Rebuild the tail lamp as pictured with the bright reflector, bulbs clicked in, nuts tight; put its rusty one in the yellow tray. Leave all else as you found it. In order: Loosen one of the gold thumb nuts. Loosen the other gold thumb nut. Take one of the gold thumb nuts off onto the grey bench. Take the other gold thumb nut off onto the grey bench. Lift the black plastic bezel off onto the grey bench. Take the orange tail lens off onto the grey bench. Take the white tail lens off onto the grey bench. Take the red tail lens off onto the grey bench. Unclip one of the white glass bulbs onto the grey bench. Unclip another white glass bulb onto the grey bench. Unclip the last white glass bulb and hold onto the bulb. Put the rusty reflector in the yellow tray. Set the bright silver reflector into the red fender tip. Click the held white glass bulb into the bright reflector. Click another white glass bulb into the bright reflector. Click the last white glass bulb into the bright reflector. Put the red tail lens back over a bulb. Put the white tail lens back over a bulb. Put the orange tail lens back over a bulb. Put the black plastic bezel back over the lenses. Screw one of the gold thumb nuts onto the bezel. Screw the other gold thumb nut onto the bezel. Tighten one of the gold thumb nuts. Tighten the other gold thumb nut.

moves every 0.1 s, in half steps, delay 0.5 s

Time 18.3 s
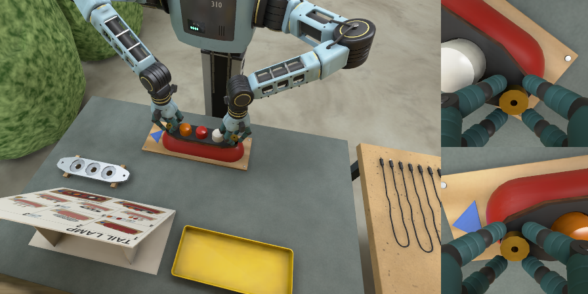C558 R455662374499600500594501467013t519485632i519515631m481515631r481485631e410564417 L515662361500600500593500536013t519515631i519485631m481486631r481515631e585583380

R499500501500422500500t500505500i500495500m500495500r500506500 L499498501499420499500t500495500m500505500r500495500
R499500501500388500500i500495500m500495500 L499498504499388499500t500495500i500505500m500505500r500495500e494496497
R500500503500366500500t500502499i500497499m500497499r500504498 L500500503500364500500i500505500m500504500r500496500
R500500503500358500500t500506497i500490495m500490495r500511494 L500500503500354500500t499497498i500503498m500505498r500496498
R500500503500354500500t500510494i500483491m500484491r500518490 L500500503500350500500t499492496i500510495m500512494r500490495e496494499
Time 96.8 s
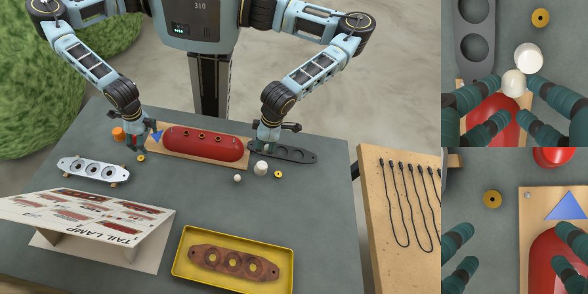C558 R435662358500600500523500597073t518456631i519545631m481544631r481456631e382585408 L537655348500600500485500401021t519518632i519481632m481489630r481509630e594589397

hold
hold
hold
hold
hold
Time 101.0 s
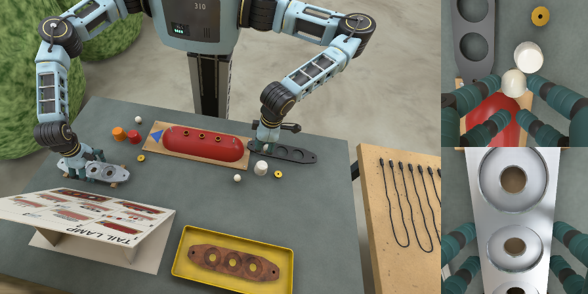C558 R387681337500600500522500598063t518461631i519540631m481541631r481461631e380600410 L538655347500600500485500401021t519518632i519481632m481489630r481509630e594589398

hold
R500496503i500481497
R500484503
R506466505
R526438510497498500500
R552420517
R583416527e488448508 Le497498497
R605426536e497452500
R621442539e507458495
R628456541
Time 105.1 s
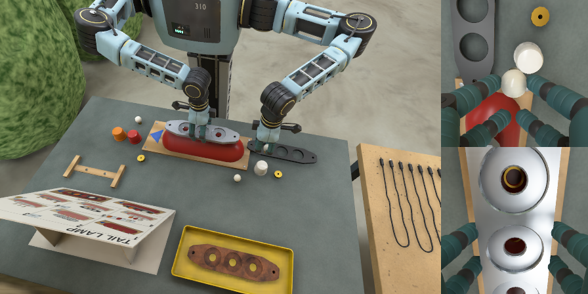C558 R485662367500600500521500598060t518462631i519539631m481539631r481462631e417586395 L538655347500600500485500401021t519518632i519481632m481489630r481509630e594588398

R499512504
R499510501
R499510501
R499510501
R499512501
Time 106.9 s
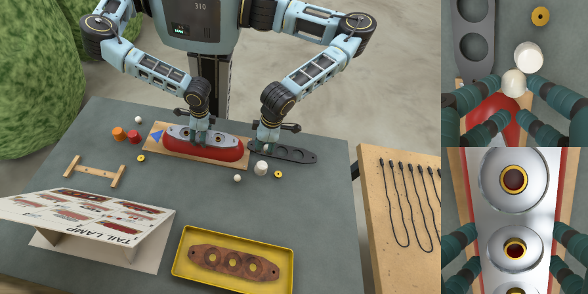C558 R485670367500600500522500598062t518461631i519540631m481540631r481461631e418590395 L538655347500600500485500401021t519518632i519481632m481489630r481509630e594588398

R413444540 L385486547500504500500
R388464549 L376484550
R373488557 L372486551500504500500
R368506559 L372488551
R367518560 L372492551499504501500
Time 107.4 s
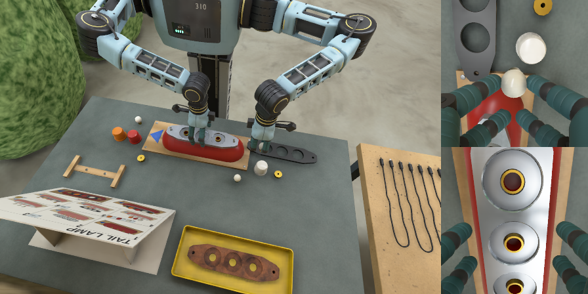C558 R483663368500600500522500598076t518454631i519546631m481546631r481454631e412585395 L530655350500600500484500401021t519518632i519481632m481489630r481509630e590587393

R367526560501498501500e390500573 L375498551
R367532560e395506583 L381510548500504503500
R368538559e400512593 L393522543
R371544559e411520598 L422534532500504503500
R381550557e420524600 L454540521
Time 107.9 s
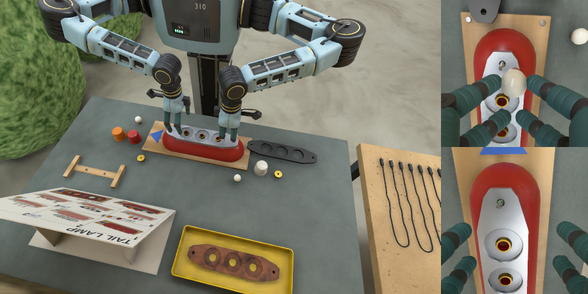C558 R459658378501600499522501598076t518454631i519546631m481546631r481454631e388581405 L505652359501600500482500402021t519518632i519481632m481489630r481509630e574584379

R406552547 L479530511
R437548534 L494516503
R464532519
hold
hold
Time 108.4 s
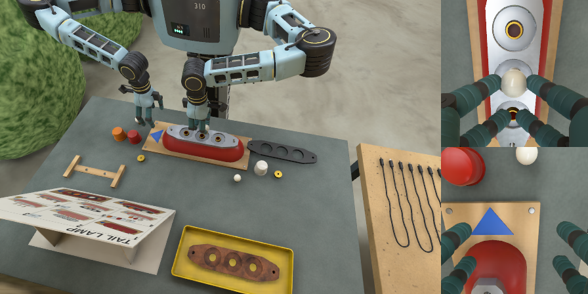C558 R432666389501600499521501598076t518454631i519546631m481546631r481454631e366583425 L483656368501600500479500402021t519518632i519481632m481489630r481509630e556585371

hold
hold
hold
R501500501
hold
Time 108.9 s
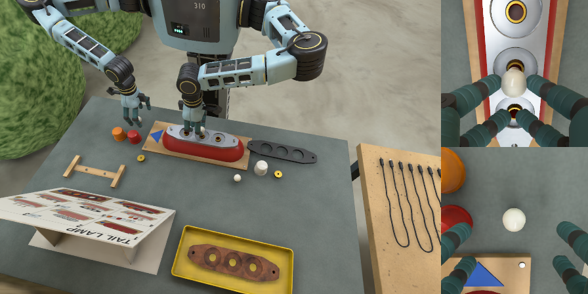C558 R421673394500600499521501598076t518454631i519546631m481546631r481454631e361587432 L481659368500600500479500402021t519518632i519481632m481489630r481509630e555586370

R504500501 L504500501
R504500501
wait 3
Rt500507501i500494500m500494500r500506500 Lt500495498i500510496m500503499r500497499
R500504500t500513501i500488500m500488500r500512500 L501502501t500487495i500522491m500515494r500486493
R500508500501500499500t500513500m500488500r500512500 L500504500t500478490i500534482m500526485r500474484
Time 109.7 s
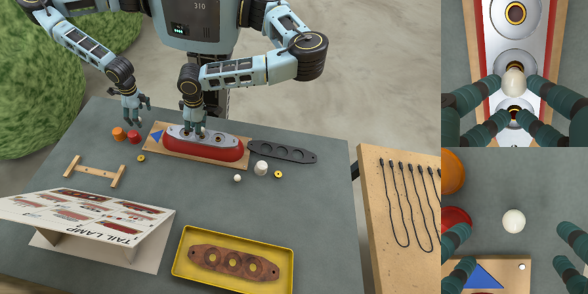C558 R421673394500600499521501598076t518454631i519546631m481546631r481454631e362587431 L481659368500600500479500402021t519518632i519481632m481489630r481509630e556586371

R500510500t500512500i500488500m500488500r500512500 L500506500501500499500t500473486i500539476m500530480r500471479
R499510501t500505500i500489500m500489500r500511500 L499506501
R499510501t500505500i500495500m500495500r500505500 L500506503i500539475
R500512503t500504500i500495500m500495500r500505500 L500508503
R503512503t500508498i500490498m500491498r500510498 L501508501
R503512503t500501500i500498500m500498500r500502500 L501508501
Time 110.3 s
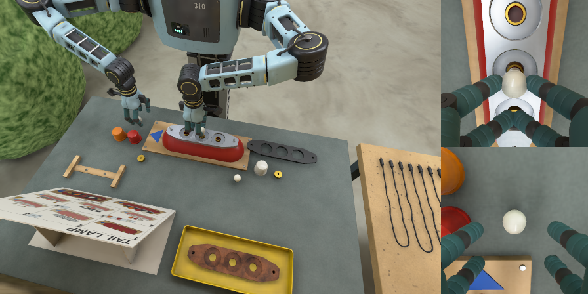C558 R421675394500600500521500598052t518467631i519535631m481535631r481465631e362587431 L481660368500600500479500402017t519516631i519483631m481494628r481504628e556587370

R501510501r500501500 L501506501
R501510501t500498501 L501506501
R501512501i500501500 L501506501
R500512503r500499500 L501508501
L501510501
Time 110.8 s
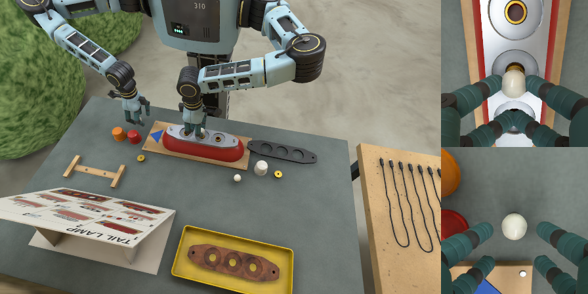C558 R421677394501600500521500598033t518475630i519525631m481525630r481475631e362588430 L481661368501600500479500402017t519516630i519483631m481495628r481504628e555587370

L503512503
L503512503
L503516503
L501520501
L501520501
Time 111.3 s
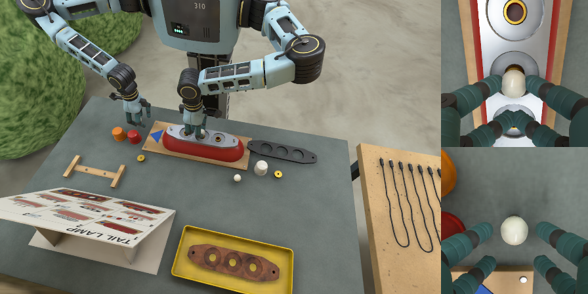C558 R421680394501600500521500598037t518473631i519527631m481527631r481473631e362589430 L481663368501600500479500402017t519516630i519483631m481495628r481504628e555588370

L501514501
L501508501
L501504501
L503498503500500503500
L503496503
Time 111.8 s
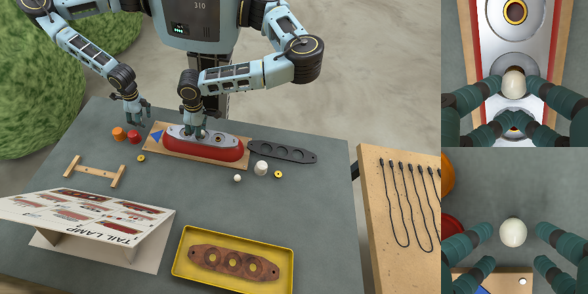C558 R421680395501600500521500598037t518473631i519527631m481527631r481473631e362589430 L481664368501600500479500402017t519516630i519483631m481495628r481504628e554589370

hold
R501498501
hold
hold
Rt500509500i500492500m500491500r500508500 L501496501t500483493i500527487m500519489r500481489
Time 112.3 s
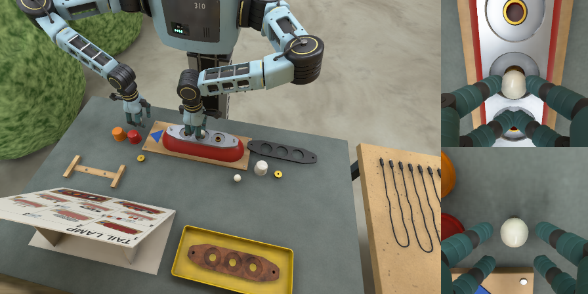C558 R421680394501600500521500598037t518473631i519527631m481527631r481473631e362590430 L481664368501600500479500402017t519516630i519483631m481495628r481504628e555589370

Rt500512500i500488500m500488500r500512500 Lt500496499i500507498m500505498r500495498
Rt500509500i500491500m500491500r500509500 L501494501t500501500i500498500m500498500r500502500
Rt500503499i500496499m500496499r500504499 Lt500503500i500496500m500497500r500503500
Ri500497499m500499499r500501499 Lt500506499i500494499m500491500r500509500
Lt500512500i500490500m500484502r500517502
L500500503t500509500i500494500m500484502r500517502
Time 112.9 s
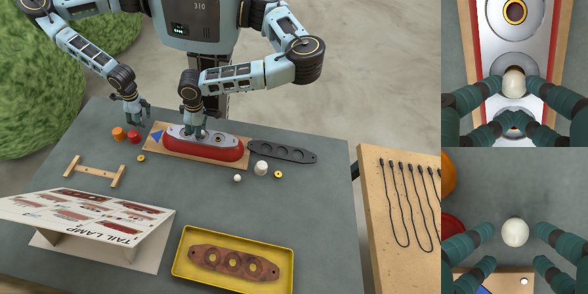C558 R421680394501600500521500598026t518480631i519521631m481522631r481478631e362589430 L481663368500600500479500402018t519517631i519482631m481494628r481505628e555588370

Lt500504501m500487502r500513502
Lr500508501
R501496501 L501498501
R501484501 L503482500
R506466500 L506466497
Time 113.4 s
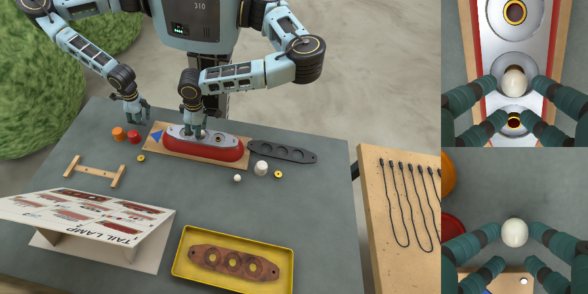C558 R421680394501600500521500598022t518481631i519520631m481517630r481483630e362589430 L481663368500600500479500402037t519527630i519473631m481481630r481519630e555588370

R518438495e505470494 L516454485m500499500e515474508
R536416487 L530454470
R562408473 L548472447
R586414462501500501500 L566496427
R604430454 L578522414
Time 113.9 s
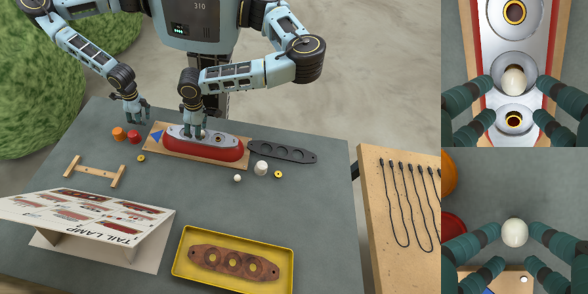C558 R421678394501600500521500598022t518481631i519520631m481517630r481483630e362589430 L481660368500600500479500402038t519527631i519473631m481474631r481526631e556587370

R615444448 L582540410
R621458445e595478410 L582552410
R622468446499500499500 L581556411
R625478446 L579558413
R625486446 L575556417
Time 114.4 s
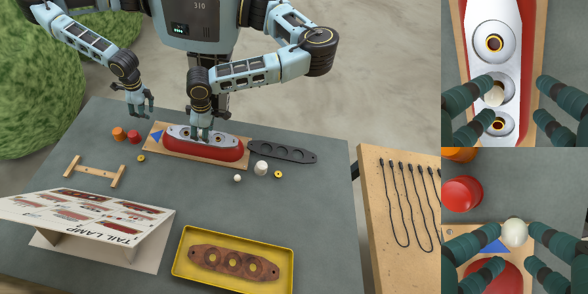C558 R433661388500600500521500598022t518481631i519520631m481517630r481483630e369581421 L491656356500600500479500402038t519527631i519473631m481473631r481527631e564585373

R619502449499500499500 L563548430
R604516454 L547536448
R576530467 L527520470
R544538481
R518530492
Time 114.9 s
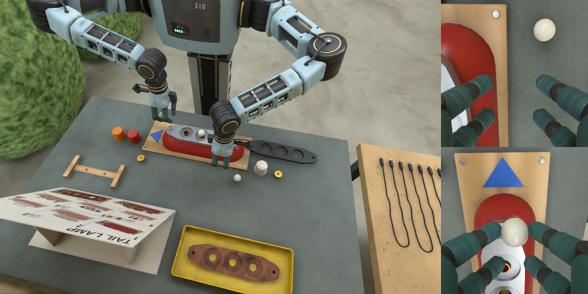C558 R459654376499600501521499598022t518481631i519520631m481517630r481483630e391578404 L508668337500600501479501402038t519527631i519473631m481473631r481527631e570591376

hold
R499506501
hold
hold
hold
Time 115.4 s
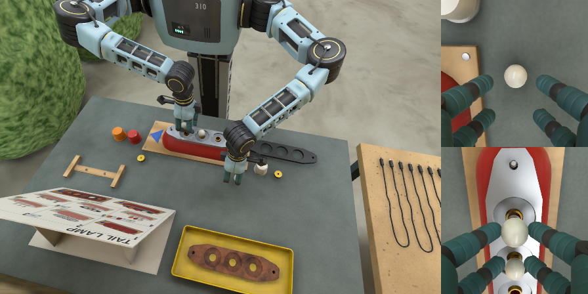C558 R475659369499600501521499598022t518481631i519520631m481517630r481483630e407583397 L514673330500600500479500402038t519527631i519473631m481473631r481527631e571593376

hold
L497498503
R494498503 L494498503
hold
hold
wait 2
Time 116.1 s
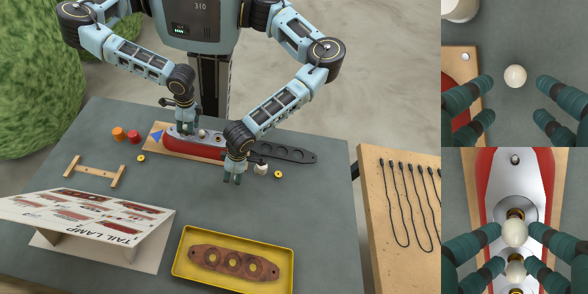C558 R475660369500600500521500598022t518481631i519520631m481517630r481483630e407583397 L514673330500600500479500402038t519527631i519473631m481473631r481527631e571593376

R499500504t500507498i500487495m500491497r500509497 L497500503
R500502506t500516494i500475488m500478490r500522490 L497504503
R500506506t500524488i500464479m500468481r500532481 L497508503
R499508504t500525488i500464479m500473483 L499512501
R497508503t500525488i500463479r500522486 L499512501
R499508501i500463478m500478486 L499512501
R499506501 L497512503
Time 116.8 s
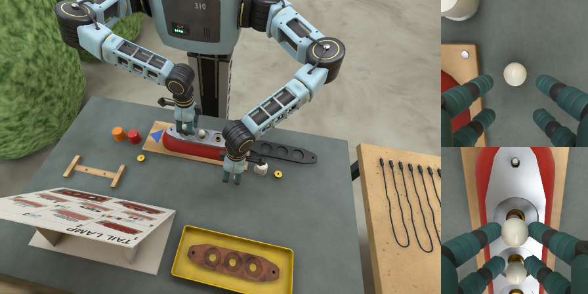C558 R474660369500600500521500598020t518482631i519518631m481514629r481486629e406583397 L514673330500600500479500402038t519527631i519473631m481473631r481527631e570594376

R499506501 L497512503
R497506503 L500512503
R497508503 L500512503
R499508504 L500512503
R500508503 L499512501
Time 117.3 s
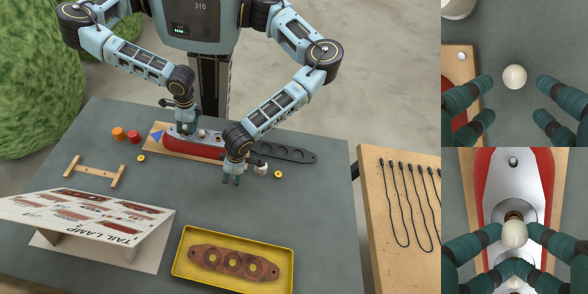C558 R474662370500600500521500598018t518483630i519517630m481505626r481495626e406584397 L514676330500600500479500402038t519527631i519473631m481473631r481527631e570595376

R499508501 L499510501
R499510501
R497512503
R499514504
R499516504
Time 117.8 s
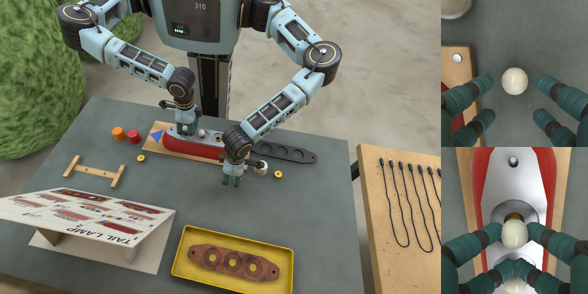C558 R474664370500600500521500598018t518483630i519517630m481505626r481495626e407585397 L514678330500600500479500402038t519527631i519473631m481473631r481527631e569596376

R500510503
R500504503
R500498503
R500494503
R500490503
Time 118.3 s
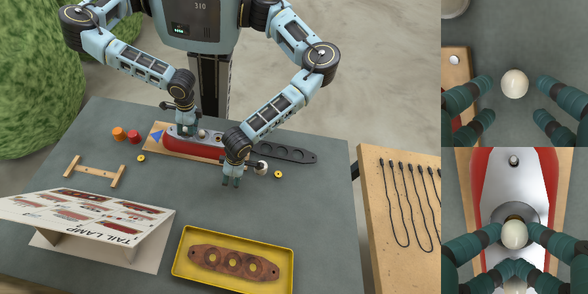C558 R474665370499600500521500598017t518483630i519517630m481505626r481495626e407586396 L514679330500600500479500402038t519527631i519473631m481473631r481527631e569596375

R500490503
R500490503
hold
hold
hold
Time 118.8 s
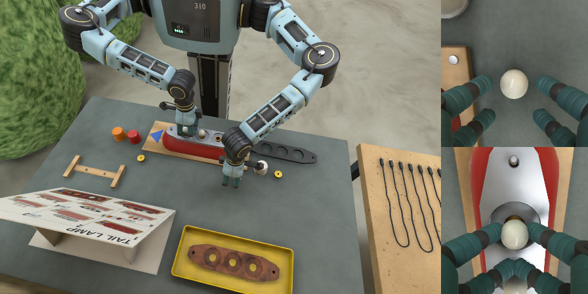C558 R474665370499600500521500598017t518483630i519517630m481505626r481495626e407586396 L513680330500600500479500402038t519527631i519473631m481473631r481527631e569596375

hold
L502498504
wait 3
Rt500520492i500469483m500482489r500518489 Lt500495500i500505500m500504500r500496500
R500494503t500508497i500487495m500493496r500507496 Lt500488500i500512500m500512500r500488500
Rt500499500i500501500m500501500r500499500 Li500512500
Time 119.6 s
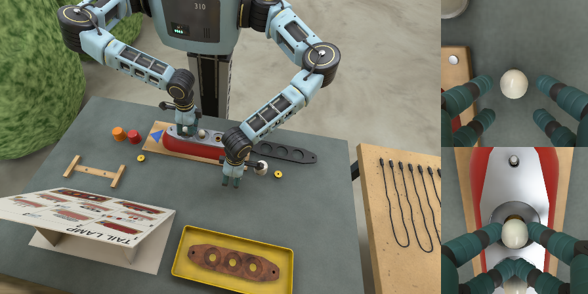C558 R474665370500600500521500598018t519483630i519517630m481505626r481495626e406585397 L514680330500600500479500402038t519527631i519473631m481473631r481527631e569596376

Rt500497500i500503500m500503500r500497500 Lt500497499i500504499m500504499r500496499
Rt500496500i500505500m500504501r500496501 Lt500499499i500503499m500501499r500499499
Rt500490500i500510500m500515503r500486503
R497500503t500489500i500508500m500517504r500484504 Lt500496500i500505499m500503500r500497500
Rt500494500i500505500m500516503r500484503
Rm500510502r500489502 Lt500496499
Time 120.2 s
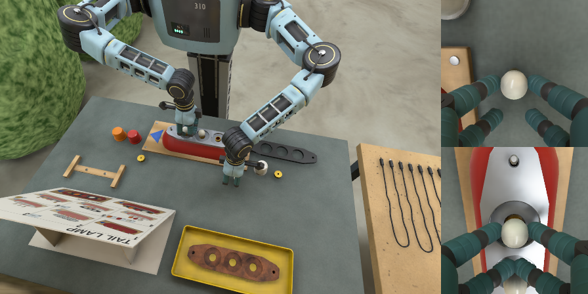C558 R474664370500600500521500598023t519481631i519520631m481507627r481493626e406585397 L514679330500600500479500402022t519519632i519480632m481483631r481517631e569596376

R497496503m500506501 L499496504i500505499
R494478503 L499482504
R489458503r500498501 L497464506e504480501
R465446506 L491432516
R440450510 L483410533
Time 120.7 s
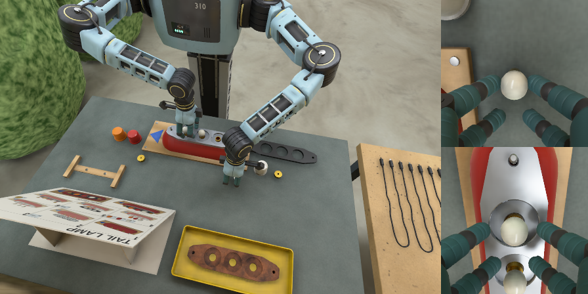C558 R474664370500600500521500598041t519471631i519528631m481524630r481476630e407585397 L514680330500600500479500402022t519518631i519480631m481484630r481515630e569596376

R406472512 L470404559
R382496514e405486546 L459414584
R366520516m500501500 L447438606
R361536517 L442458617
R361548517 L441478622
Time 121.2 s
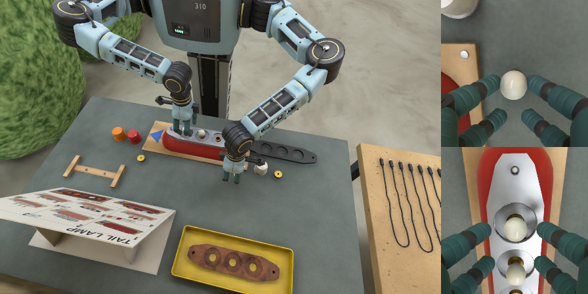C558 R470657370500600500521500598040t519471631i519528631m481527631r481472631e401581399 L513670332500600499479499402021t519518631i519480632m481485630r481515630e571592377

R363552517 L443490616e478486488
R365554518 L455504591e472494486
R371552518 L470514562
R392544515 L485514535
R417534511
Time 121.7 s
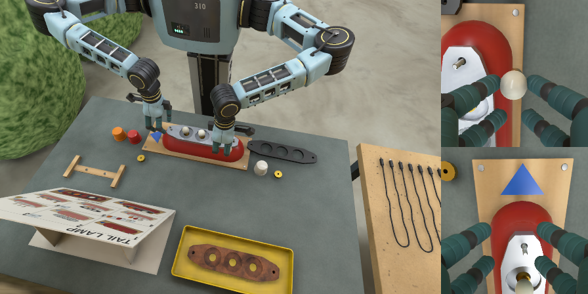C558 R443660372500600500521500598040t519471631i519528631m481528631r481472631e380581410 L502658352500600499479499402021t519518631i519480632m481485630r481515630e573587378

R451520507
hold
hold
hold
hold
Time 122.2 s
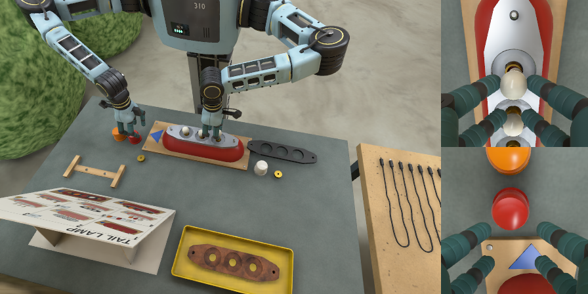C558 R418670375501600500521500598040t519471631i519528631m481528631r481472631e367586424 L496660365500600500479500402021t519518631i519480632m481485630r481515630e570586376

hold
hold
R503498500 L501500501
hold
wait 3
R501500501 L501500501t500492498i500515495m500509497r500491497
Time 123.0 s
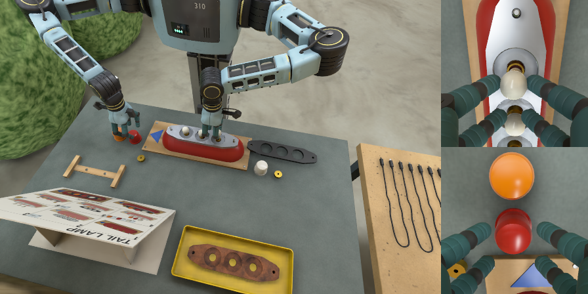C558 R415672375500600500521500598040t519471631i519528631m481528631r481472631e366586425 L496660365500600500479500402021t519518631i519480632m481485630r481515630e570586376

R501506501 L501504501t500484494i500528487m500521490r500479490
R501510501 L501506501t500475488i500539477m500531480r500468480
R501512501 L500508503t500475487i500539475
R501514501 L500506503t500474487i500539476m500524484
R500514503 L500506503i500539475
R500514503 L501508501
R500512503 L501508501
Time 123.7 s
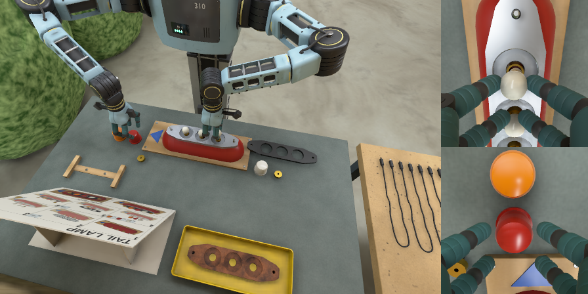C558 R416672375500600500521500598040t519471631i519528631m481528631r481472631e366587424 L496660365500600500479500402019t519517631i519482631m481494627r481506627e570587376

R500512500 L501508501
R500514500 L501508501
R500514500 L501508501
R500514503 L500508503
R500512503 L500508503
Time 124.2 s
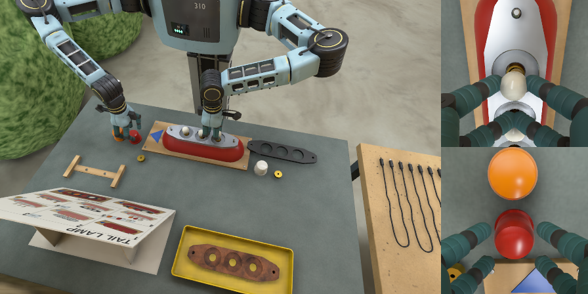C558 R416675375500600500521500598040t519471631i519528631m481528631r481472631e366588424 L496662365500600500479500402018t519516630i519482631m481495626r481505627e569587376

L500510503
L501512501
L501516501
L501516501
L501512501
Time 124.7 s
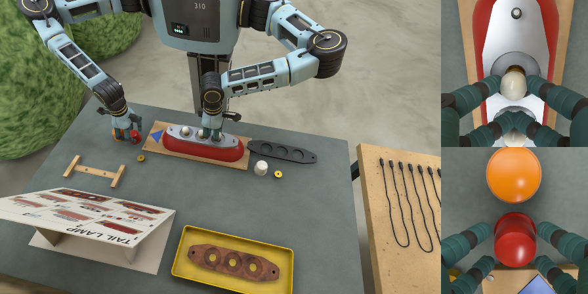C558 R416678375500600500521500598040t519471631i519528631m481528631r481472631e367590423 L496664365500600500479500402018t519516630i519482631m481495626r481505627e569588376

L501504501
L500500503
R501498501 L500494503
L500492503
L500490503
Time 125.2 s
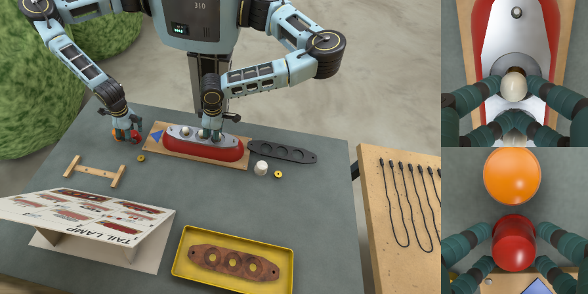C558 R416679375500600500521500598040t519471631i519528631m481528631r481472631e367590423 L496665365501600500479500402017t519516630i519483631m481495626r481505627e569589375

hold
hold
hold
hold
hold
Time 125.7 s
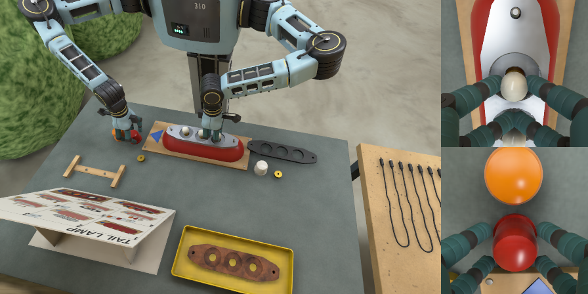C558 R416679375500600500521500598040t519471631i519528631m481528631r481472631e367590423 L496665365500600500479500402017t519516630i519483631m481495626r481505627e569589376

R500500506
hold
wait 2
Rt500504500i500495500m500496500r500505500 L500494503t499479491i500533482m500519488r500480488
Rt500511500i500489500m500489500r500511500 Lt500492497i500514495m500508496r500492496
Rt500511500i500489500 L500496503t500501500i500499500m500499500r500501500
